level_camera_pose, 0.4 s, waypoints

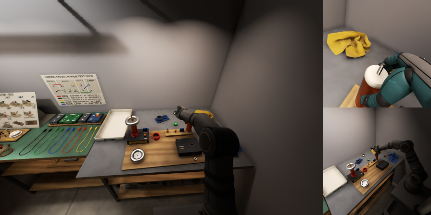R 214 545 598, -4 91 42, 100 0 10, 49, tips 13 9 104, 18 71 105, 3 71 105. Base. Head -3 34. Camera 1512, 0 56 83, 100 0 0
R553636400496591542600500510049t500500500i500500500m500500500 B500500500 E500500

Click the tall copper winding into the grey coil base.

R553636400496590543600500510021t500510500i500488500m500488500 B500499500 E499500
